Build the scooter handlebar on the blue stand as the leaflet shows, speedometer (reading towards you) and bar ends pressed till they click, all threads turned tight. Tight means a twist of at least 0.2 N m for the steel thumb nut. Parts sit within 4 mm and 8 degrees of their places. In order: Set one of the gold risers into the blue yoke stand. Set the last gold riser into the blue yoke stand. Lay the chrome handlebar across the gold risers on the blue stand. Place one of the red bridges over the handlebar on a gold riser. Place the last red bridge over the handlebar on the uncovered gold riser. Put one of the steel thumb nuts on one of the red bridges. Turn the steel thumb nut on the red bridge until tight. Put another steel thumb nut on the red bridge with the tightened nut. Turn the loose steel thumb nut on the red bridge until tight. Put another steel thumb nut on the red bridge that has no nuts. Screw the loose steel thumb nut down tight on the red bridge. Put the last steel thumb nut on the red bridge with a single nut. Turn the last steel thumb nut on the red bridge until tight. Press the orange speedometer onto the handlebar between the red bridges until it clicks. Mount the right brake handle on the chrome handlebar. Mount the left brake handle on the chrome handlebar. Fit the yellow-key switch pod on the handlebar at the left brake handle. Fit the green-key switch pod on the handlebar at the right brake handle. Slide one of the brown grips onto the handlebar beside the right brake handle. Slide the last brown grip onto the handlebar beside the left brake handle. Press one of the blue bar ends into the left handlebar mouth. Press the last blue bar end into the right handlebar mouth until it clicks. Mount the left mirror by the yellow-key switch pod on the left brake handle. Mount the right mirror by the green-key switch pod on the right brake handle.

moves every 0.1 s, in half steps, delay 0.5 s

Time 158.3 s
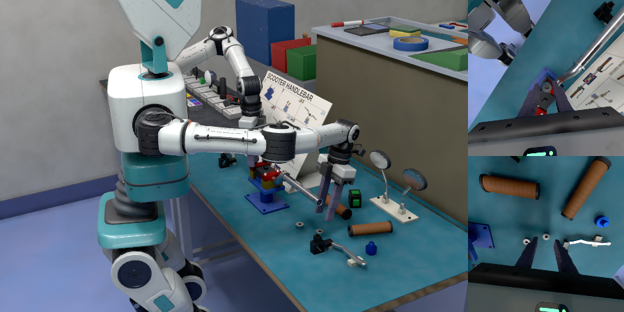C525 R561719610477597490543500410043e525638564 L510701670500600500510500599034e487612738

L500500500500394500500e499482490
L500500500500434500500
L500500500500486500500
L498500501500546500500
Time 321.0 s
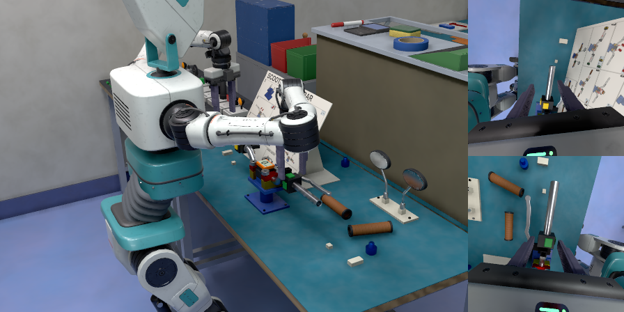C525 R540688625500600500409500459060e537623550 L487676723501600499575500566061e427614769

R561524482499566498500e500502500
R561530482499564498500
R560534484499564498500
R559542482500566500500
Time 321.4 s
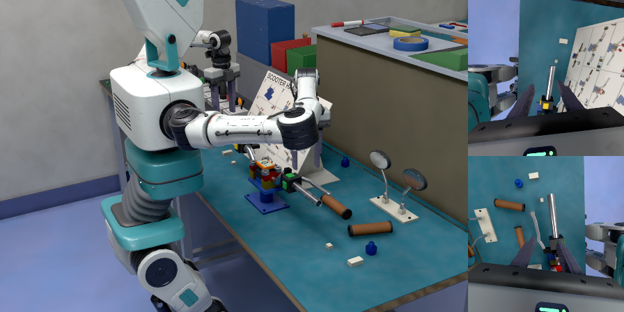C525 R553684621499600500400499498055e536624548 L487676723501600499575500566061e427614769

R561548482499564498500
R561554482499564498500
R562562484499564498500
R564570483501562497500
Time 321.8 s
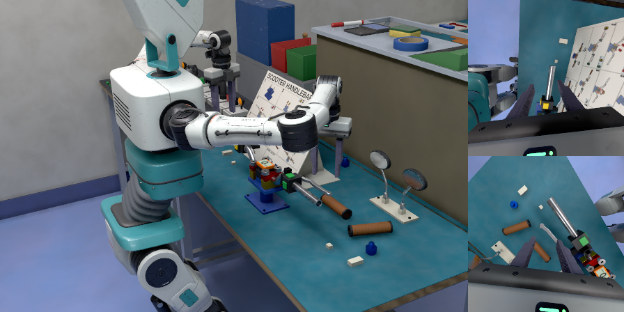C525 R567690617499600500412499547055e537625549 L487676723501600499575500566061e426615769

R561572482501554497500e511520522
R554568484499546498500
R541552491499532498500
R525536494499520498500
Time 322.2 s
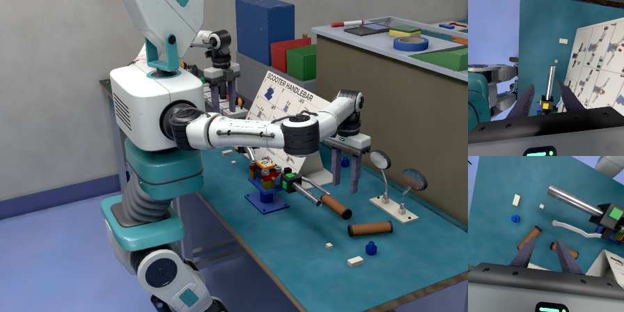C525 R580701613499600500446499584055e539630552 L487676723501600499575500566061e426615769

R511516496
R504504499
hold
hold
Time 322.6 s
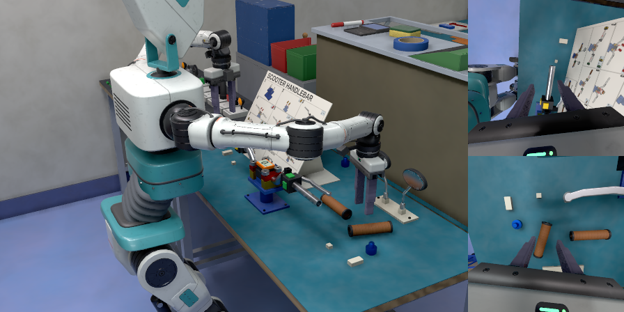C525 R593716609499600500482500598055e542635557 L487676723501600499575500566061e426615769

hold
R503516501
R503534501
R503546501
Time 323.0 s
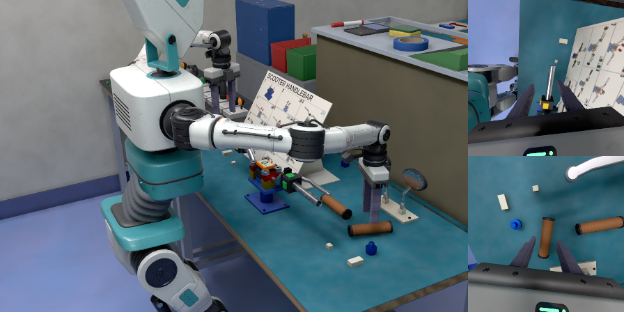C525 R595720609499600500488500599055e542636558 L487676723501600499575500566061e427615769

R503548501501498497500
R500540500
R500528500500500500500
R502514499
R500504500
